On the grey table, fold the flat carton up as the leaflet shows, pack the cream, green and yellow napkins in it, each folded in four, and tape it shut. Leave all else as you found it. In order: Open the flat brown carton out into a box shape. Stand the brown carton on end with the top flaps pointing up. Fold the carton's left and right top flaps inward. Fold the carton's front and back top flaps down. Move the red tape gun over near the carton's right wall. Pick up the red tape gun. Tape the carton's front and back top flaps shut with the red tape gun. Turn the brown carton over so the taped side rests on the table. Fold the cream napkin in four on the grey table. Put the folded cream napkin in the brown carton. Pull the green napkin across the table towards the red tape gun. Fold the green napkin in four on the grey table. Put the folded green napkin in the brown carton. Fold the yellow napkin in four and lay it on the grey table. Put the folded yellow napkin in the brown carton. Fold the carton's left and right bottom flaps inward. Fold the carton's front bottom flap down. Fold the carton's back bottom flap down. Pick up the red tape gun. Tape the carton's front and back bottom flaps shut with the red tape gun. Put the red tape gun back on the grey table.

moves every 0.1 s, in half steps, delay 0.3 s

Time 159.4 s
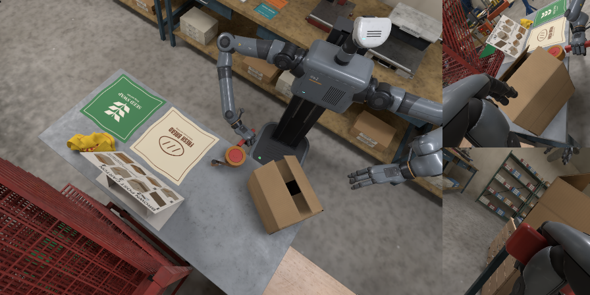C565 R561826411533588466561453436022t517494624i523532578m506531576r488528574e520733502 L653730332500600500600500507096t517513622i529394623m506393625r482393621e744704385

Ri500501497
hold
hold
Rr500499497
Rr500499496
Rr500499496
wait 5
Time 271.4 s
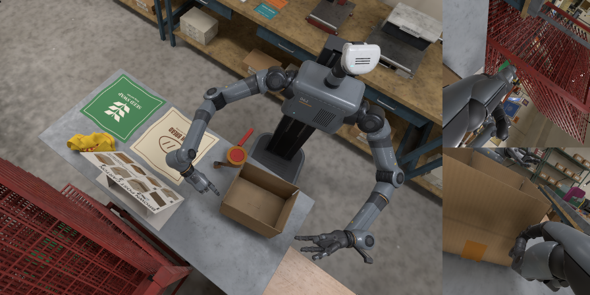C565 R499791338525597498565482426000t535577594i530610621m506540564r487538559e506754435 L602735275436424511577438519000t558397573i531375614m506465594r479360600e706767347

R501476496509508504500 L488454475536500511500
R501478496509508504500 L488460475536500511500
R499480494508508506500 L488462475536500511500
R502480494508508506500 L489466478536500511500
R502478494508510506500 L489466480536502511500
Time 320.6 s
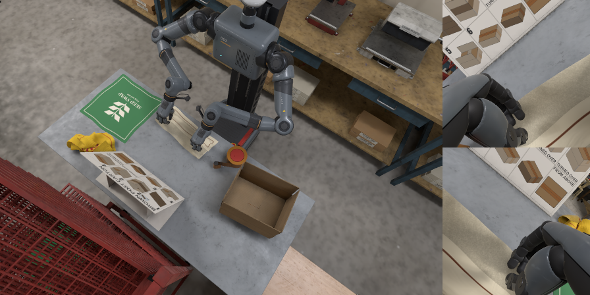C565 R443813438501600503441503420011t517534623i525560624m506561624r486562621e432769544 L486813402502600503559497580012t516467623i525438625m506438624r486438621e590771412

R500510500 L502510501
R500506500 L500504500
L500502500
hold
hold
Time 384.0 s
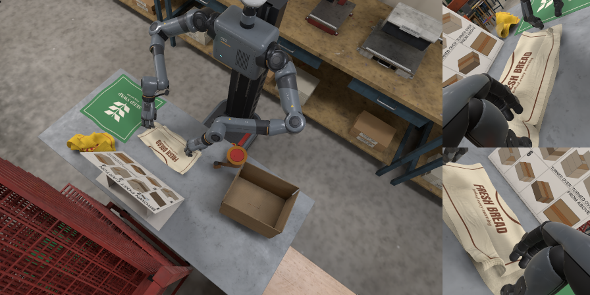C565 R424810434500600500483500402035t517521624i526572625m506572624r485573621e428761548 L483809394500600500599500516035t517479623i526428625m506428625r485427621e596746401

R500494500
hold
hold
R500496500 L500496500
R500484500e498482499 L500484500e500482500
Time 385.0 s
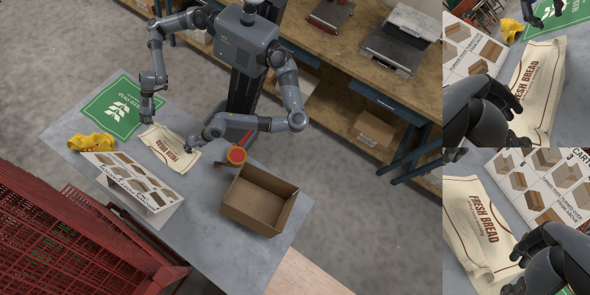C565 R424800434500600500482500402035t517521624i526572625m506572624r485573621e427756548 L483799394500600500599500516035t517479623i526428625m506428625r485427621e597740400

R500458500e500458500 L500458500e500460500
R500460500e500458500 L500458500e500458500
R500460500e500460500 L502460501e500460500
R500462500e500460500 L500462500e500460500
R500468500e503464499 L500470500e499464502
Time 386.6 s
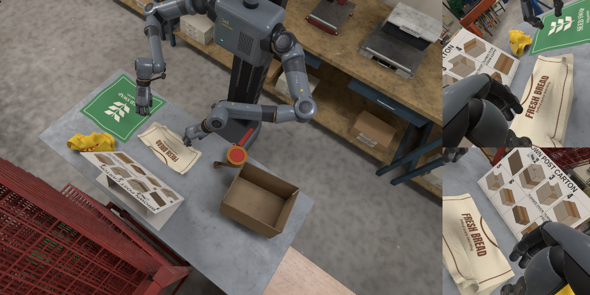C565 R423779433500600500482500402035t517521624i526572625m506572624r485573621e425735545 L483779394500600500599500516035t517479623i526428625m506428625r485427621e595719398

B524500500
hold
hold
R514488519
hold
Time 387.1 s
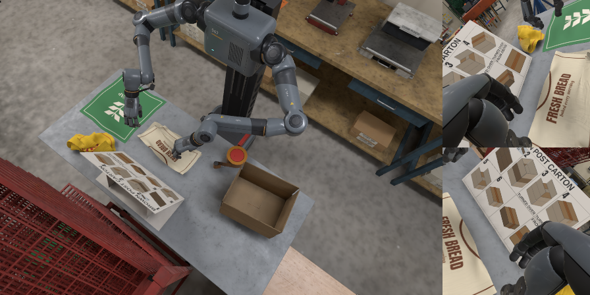C565 R411781416501600501482501402035t517521624i526572625m506572624r485573621e416734533 L471780377501600501599499516035t517479623i526428625m506428625r485427621e586719385

hold
hold
hold
hold
hold
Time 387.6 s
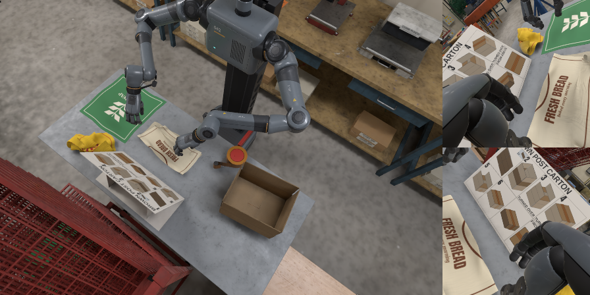C565 R414780420500600500482500402035t517521624i526572625m506572624r485573621e417735533 L473779380500600500599500516035t517479623i526428625m506428625r485427621e586719386

hold
R490502515t500496500i500504500m500505500r500504500 L493504503500504500500t500505500i501494500m500494500r500495500
R479506534t500493500i501508500m500508500r499508500 L485510507500510500500t500507500i501492500m500492500r499493500
R471506556 L481512516500514500500
R468504571 L481510524500516500500i500497500m500497500
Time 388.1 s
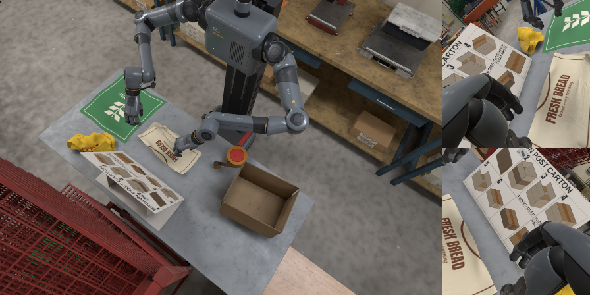C565 R414780420500600500482500402036t517521624i526573625m506572624r485573621e417734535 L473779380500600500599500515035t517479623i526427625m506427625r485427621e586719386

R465504575i500501500 L480510525500518500500
R466506574 L478514521500520500500
R463506572500502500500 L478518519500520500500
R463506572 L479518520500520500500
R464506573 L478518521502520501500
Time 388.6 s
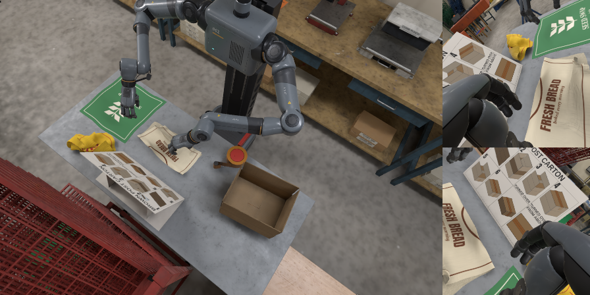C565 R405781436500600500482500402050t517514624i527580625m506580624r484580621e418724551 L468782385501600500600499501049t517486623i527420625m506420625r484420621e580720385

R466506574 L480518522502520501500
R463506574 L480520522499522502500
R463506574 L478522521499524502500
R463506574500502500500 L476524520500524500500
R464506573 L479526520500522500500
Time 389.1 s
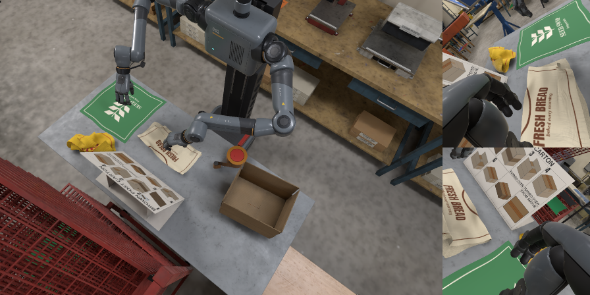C565 R395783456500600500482500402050t517514624i527580625m506580624r484580621e422705563 L462787391500600500598500481049t517486623i527420625m506420625r484420621e572722385

R466506571 L480528522500520500500
R466506571 L480528522500518500500
R463506574 L478532521500518500500
R462506576502500501500 L478534521500518500500
R463506574 L478538521501520503500
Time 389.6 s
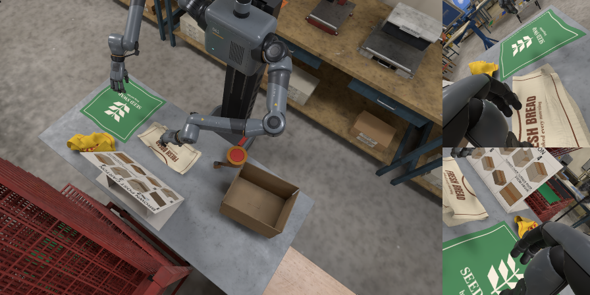C565 R385784475500600499481499402050t517514624i527580625m506580624r484580621e428696570 L456795396500600500592500461049t517486623i527420625m506420625r484420621e563726386

R466506571e528524527 L479540520501520503500
R471504560e519518515 L483538517500518500500
R477504547e515512513 L485534514500516500500
R482504534500502500500 L490526510500512500500
R489502524 L494520508500508500500
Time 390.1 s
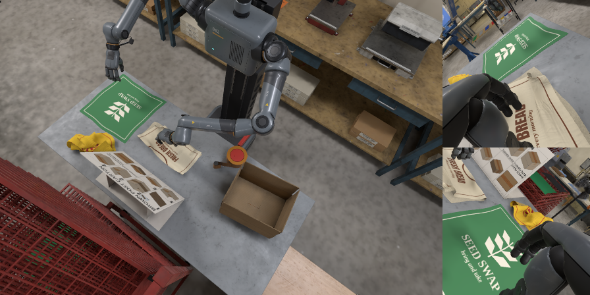C565 R375786495500600499481499402050t517514624i527580625m506580624r484580621e436705579 L450805402500600500584501445049t517486623i527420625m506420625r484420621e553731390

R495498511 Le489496502
R499500504 L500504500500502500500
hold
hold
hold
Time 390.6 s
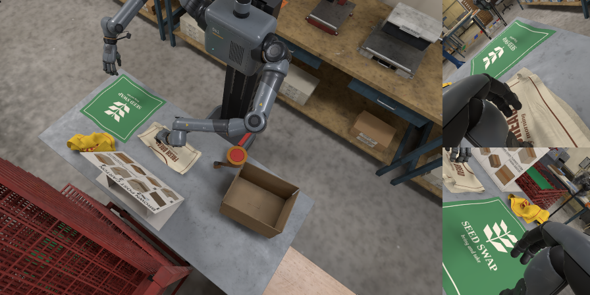C565 R372786502500600499481499402050t517514624i527580625m506580624r484580621e438707580 L447810404500600500579500438049t517486623i527420625m506420625r484420621e549732392

hold
hold
L501498498
hold
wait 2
L501512498t500504500i500497500m500497500r500496500
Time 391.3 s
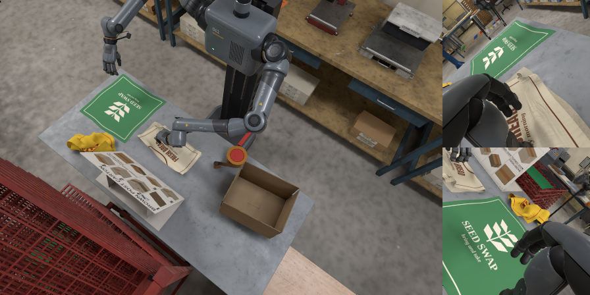C565 R372786502500600499480499402050t517514624i527580625m506580624r484580621e438707580 L448810404500600500579500438049t517486623i527420625m506420625r484420621e549732392

L505526496500502500500
L507532497t500503500r500497500
L507530497500502500500
L504518498
hold
L500500500
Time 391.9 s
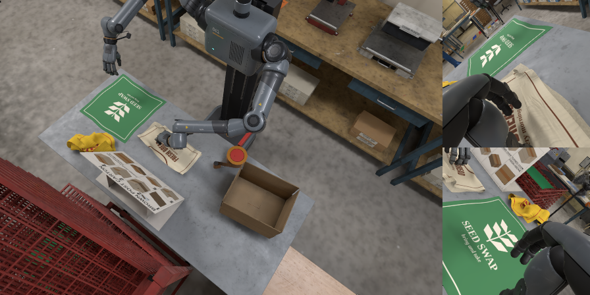C565 R372786502500600499480499402050t517514624i527580625m506580624r484580621e438707580 L448814403500600500578500437055t517489623i527417625m506417625r484417621e548735393

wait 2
L500502500
L500506500
L500506500
L500506500
hold
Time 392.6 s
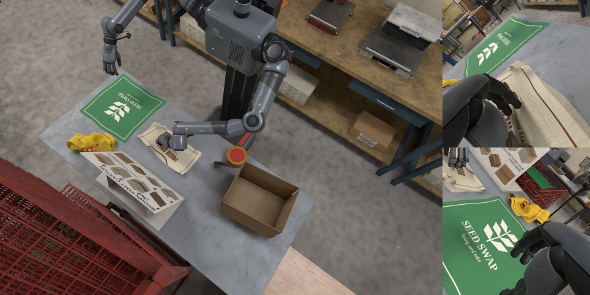C565 R372786502500600499480499402050t517514624i527580625m506580624r484580621e438707580 L449817403500600500578500437056t517489623i527417625m506417625r484417621e548736394

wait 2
Lt500494500i500505500m500505500r500505500
L500504500
L500506500t500494500i500505500m500505500r500505500
L503508499t500496500i500505500m500505500r500505500
L503508499t500496500i500505500m500505500r500505500
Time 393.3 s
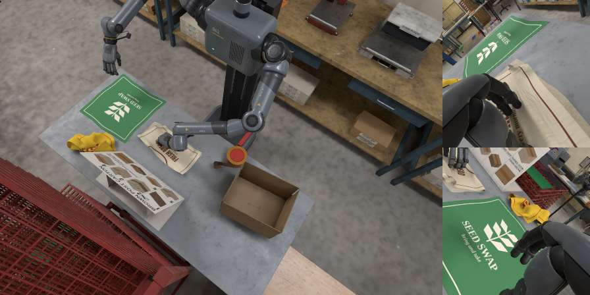C565 R372786502500600499480499402050t517514624i527580625m506580624r484580621e438707580 L449818403500600500578500437051t517487623i527419625m506419625r484419621e547736395

Lt500496500i500505500m500505500r500505500
Lt500496500i500505500m500505500r500505500
Lt500495500i500505500m500505500r500505500
Li500505500m500505500r500505500
L501506498t501495500i500505500m500505500r500505500
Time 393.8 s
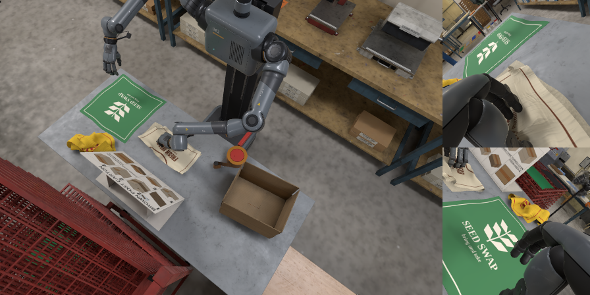C565 R372786502500600499480499402050t517514624i527580625m506580624r484580621e438707580 L448818403500600500578500437041t516484623i526426625m506426624r485427621e547737395

Lt501495500i500505500m500505500r500505500
Lt500495500i500505500m500505500r500504500
L503508499t500495500i500505500m500505500r500505500
Lt500494500i500505500m500505500r500505500
L503506499t500494500i499505500m500505500r500505500
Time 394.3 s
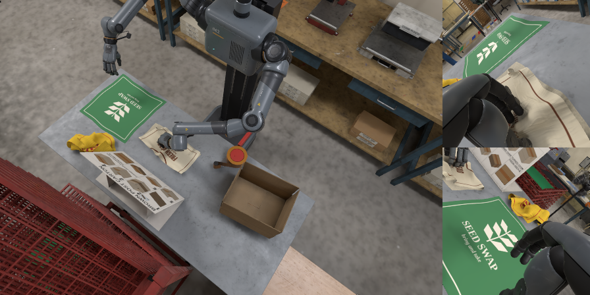C565 R372786502500600499480499402050t517514624i527580625m506580624r484580621e438707580 L448818403500600500578500437030t517480624i525432625m506434625r486434621e547737395

Lt501493500i499506500m500505500r500505500
Lt501493500i499506500m500505500r500505500
L501508498t500493500i499506500m500505500r500505500
Lt500493500i499506500m500505500r500505500
Lt500492499i499507499m500505500r500505500
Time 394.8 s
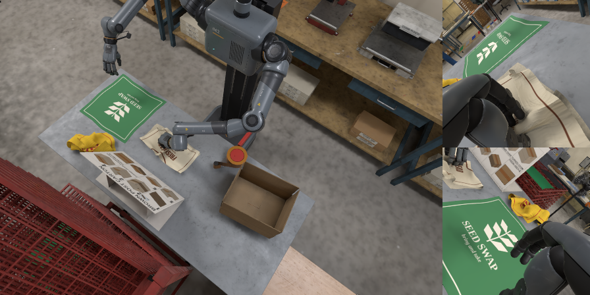C565 R372786502500600499480499402050t517514624i527580625m506580624r484580621e438707580 L449818403500600500578500437017t516474624i525439625m506441625r486442621e547736395

L503508499t500492499i499508499m500506499r500505500
Li500504499m500507499r500505500
Lt501497499i500504499m500502499r500504500
Lt502487497i499509497m500504498
Lt503478492i499514494m500506496
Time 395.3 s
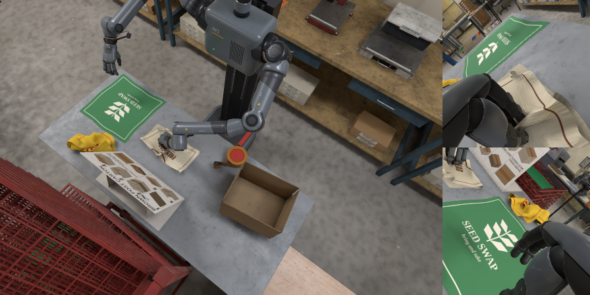C565 R372786502500600499480499402050t517514624i527580625m506580624r484580621e438707580 L448818403500600500578501437003t516467624i524446626m506448625r487449621e547737395

Lt504472488i499518492m500509495
hold
Lt504474489m500509496
hold
hold
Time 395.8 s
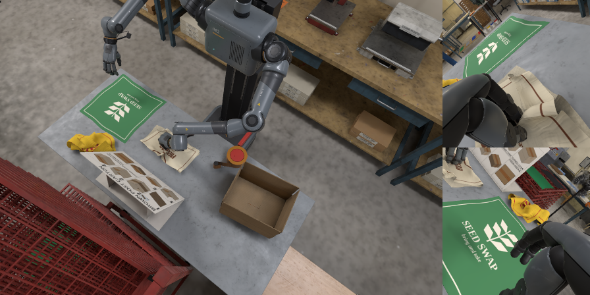C565 R372786502500600499480499402050t517514624i527580625m506580624r484580621e438707580 L448818403499600500578501437000t516464623i524448625m506448625r487452621e547737395

hold
hold
hold
L502508497
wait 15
L501506498
hold
hold
L502494497
L502480497
L500464500t504474489
L499452502
L500446500
L501446498
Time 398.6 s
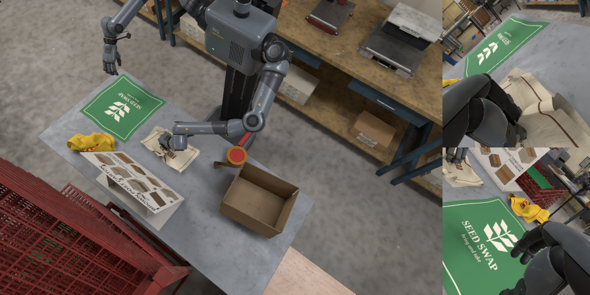C565 R372786502500600499480499402050t517514624i527580625m506580624r484580621e438707580 L449816403500600500578500437000t516464623i524448625m506448625r487452621e548736394

L501446498
L503446499e511470484
L503446499
L504448498500498500500
L501448498
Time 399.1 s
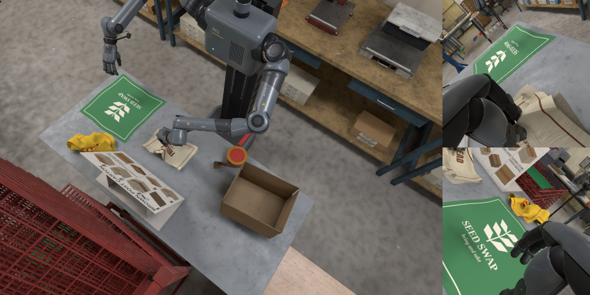C565 R372786502500600499480499402050t517514624i527580625m506580624r484580621e438707580 L449802403500600500578500437000t516464623i524448625m506448625r487452621e551730390

L502448497
L504448498
L503448499
L503448499
L502448497e504470491
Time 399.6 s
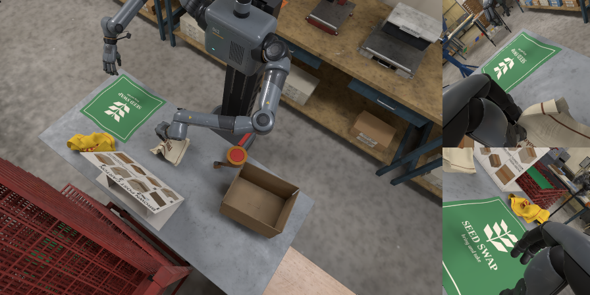C565 R372786502500600499480499402050t517514624i527580625m506580624r484580621e438707580 L450787402500600500578500438000t516464623i524448625m506448625r487452621e555722386

L501448498
L502450497
L503456499
L503464499
L501474498
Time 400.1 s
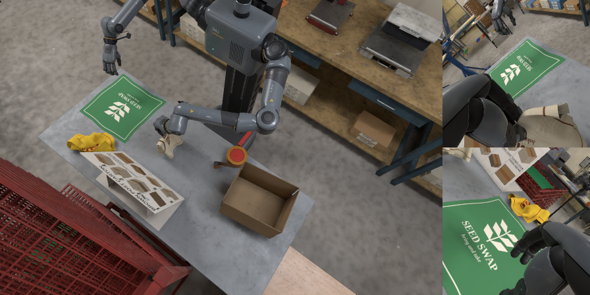C565 R372786502500600499480499402050t517514624i527580625m506580624r484580621e438707580 L450772402499600500578500438000t516464623i524448625m506448625r487452621e556715384

L501484498
hold
hold
hold
L499500502500498500500
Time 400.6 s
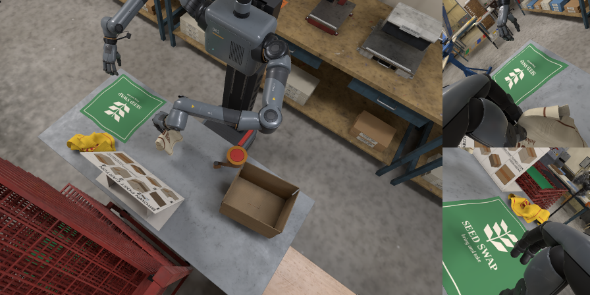C565 R372786502500600499480499402050t517514624i527580625m506580624r484580621e438707580 L451765401500600500578500438000t516464623i524448625m506448625r487452621e557713383

hold
hold
hold
hold
hold
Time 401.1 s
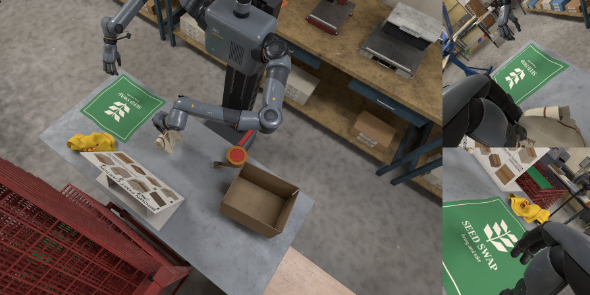C565 R372786502500600499480499402050t517514624i527580625m506580624r484580621e438707580 L450765402500600500579500438000t516464623i524448625m506448625r487452621e557713383

hold
hold
hold
hold
hold
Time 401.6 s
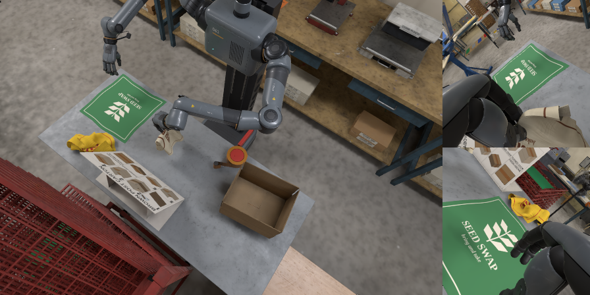C565 R372786502500600499480499402050t517514624i527580625m506580624r484580621e438707580 L450765402500600500579500438000t516464623i524448625m506448625r487452621e557713383

hold
hold
hold
hold
hold
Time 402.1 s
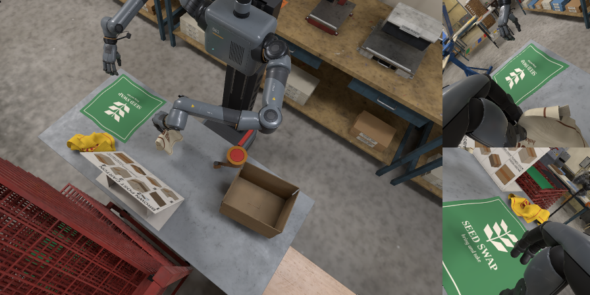C565 R372786502500600499480499402050t517514624i527580625m506580624r484580621e438707580 L450765402500600500579500438000t516464623i524448625m506448625r487452621e557713383

hold
L503496499
L508480496
L514462490499500497500
L523446484498498496500
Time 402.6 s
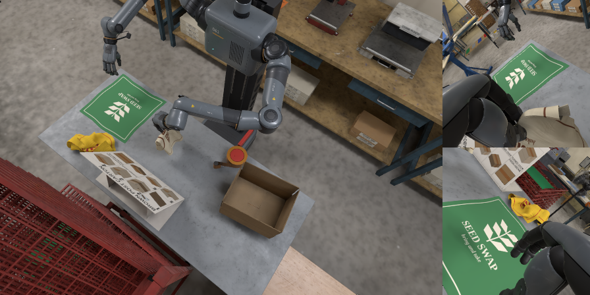C565 R372786502500600499480499402050t517514624i527580625m506580624r484580621e438707580 L451765402500600500579500438000t516464623i524448625m506448625r487452621e557713383

L531436480
L538434477497498498500e532462493
L541436472498498496500e533458494
L543436469498498496500
L546442469
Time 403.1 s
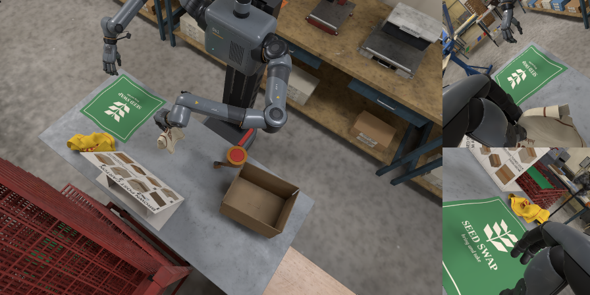C565 R372786502500600499480499402050t517514624i527580625m506580624r484580621e438707580 L456753398501600499579498439000t516464623i524448625m506448625r487452621e563706382

L547446467498500496500
L551450465498498496500
L555452463498498496500
L556456461497498493500
L557460459497496493500
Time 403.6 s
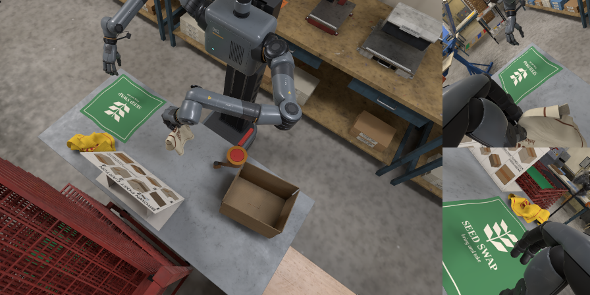C565 R372786502500600499481499402050t517514624i527580625m506580624r484580621e438707580 L469737389504600496580494440000t516464623i524448625m506448625r487452621e574698381

L557464459497496493500
L557468459497498493500e539474510
L558468458496498495500
L561470457496496495500m500509495
L564472457496496495500
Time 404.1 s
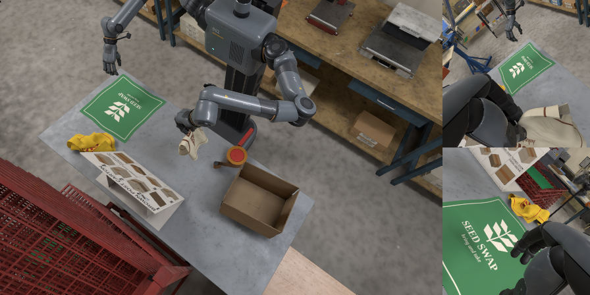C565 R372786502500600499480499402050t517514624i527580625m506580624r484580621e438707580 L485726379509599494581489443000t516464623i524448625m506448625r487452621e584692383

L562476455497498493500
L563480454497498493500
L563486454496496495500
L565490455496496495500
L566494453497498493500
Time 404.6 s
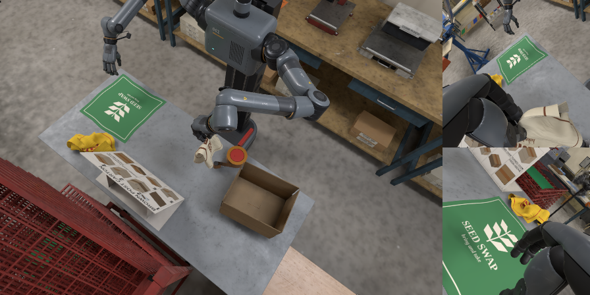C565 R372786502500600499480499402050t517514624i527580625m506580624r484580621e438707580 L502718367514599491582484446000t516464623i524448625m506448625r487452621e594688387

L565498452497498493500e524488514
L565502452496498495500
L563500454496496495500
L563502454
L565502452498498496500
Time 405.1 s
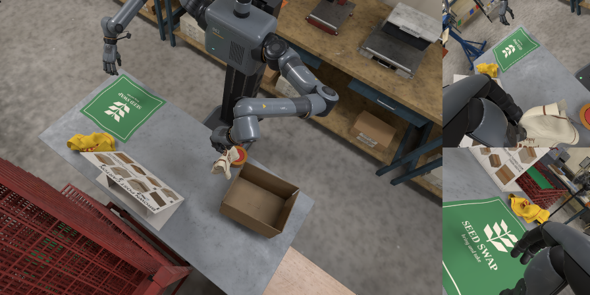C565 R372786502500600499480499402050t517514624i527580625m506580624r484580621e438707580 L518716356518598489583479448000t516464623i524448625m506448625r487452621e600686390

L565502452496498495500
L565502452496498495500
L565504452498498496500
L563504454498498496500
L563504454498496496500
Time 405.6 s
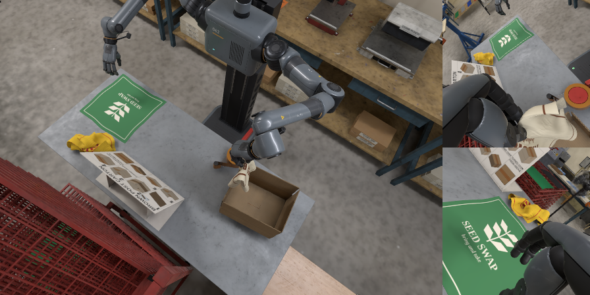C565 R372786502500600499480499402050t517514624i527580625m506580624r484580621e438707580 L536717343522597487583475451000t516464623i524448625m506448625r487452621e605685393

L565504452498496496500e498494499
L563506451496496495500
L563508454496498492500
L561516457496498492500
L554528460496496492500
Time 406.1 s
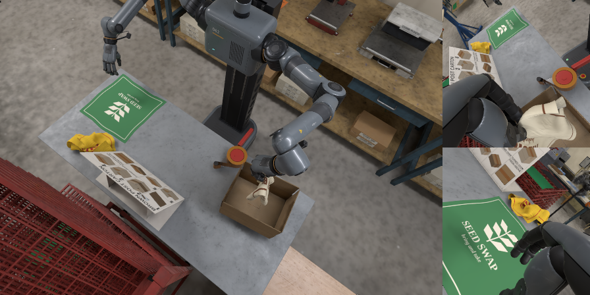C565 R372786502500600499480499402050t517514624i527580625m506580624r484580621e438707580 L555718328525596486584471454000t516464623i524448625m506448625r487452621e606685393

L541550472
L527568485498498496500
L517576493497500498500
L513578495497500498500
L513580495
